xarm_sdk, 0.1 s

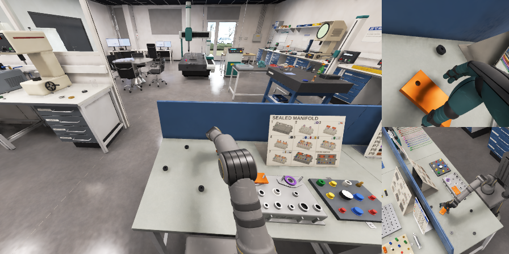R 597 -21 35, 0 0 -100, 41 -91 0, 74, tips 13 -4 105, 20 82 106, 5 82 105. Base. Camera 27 163 638, 81 4 -59, 5 -100 0
arm.set_servo_cartesian([596.9, -21.0, 34.6, 179.9, 0.1, 24.3])
arm.set_gripper_position(779)
arm.move_thumb(13.0, -4.1, 104.7)
arm.move_index(19.6, 82.4, 105.6)
arm.move_middle(5.5, 82.4, 105.5)
base.move(0.0, 0.0, 0.0)

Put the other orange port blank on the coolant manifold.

arm.set_servo_cartesian([596.0, -21.4, 15.9, 179.9, 0.0, 24.3])
arm.set_gripper_position(688)
arm.move_thumb(13.0, 0.2, 104.6)
arm.move_index(19.6, 78.4, 105.6)
arm.move_middle(5.5, 78.0, 105.5)
base.move(0.2, 0.0, 0.0)
